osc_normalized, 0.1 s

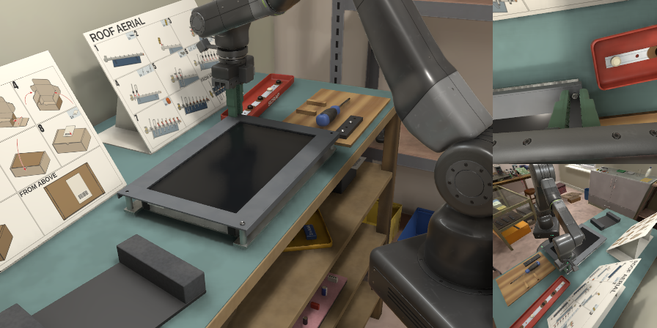R 634 205 58, 0 0 -100, 60 -80 0, 13. Base. Camera -507 599 549, 83 -30 -47, -36 -93 -4

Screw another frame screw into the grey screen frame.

[0.000, 0.000, 0.000, 0.000, -0.001, 0.007, 0.60, 0.000, 0.000, 0.000]
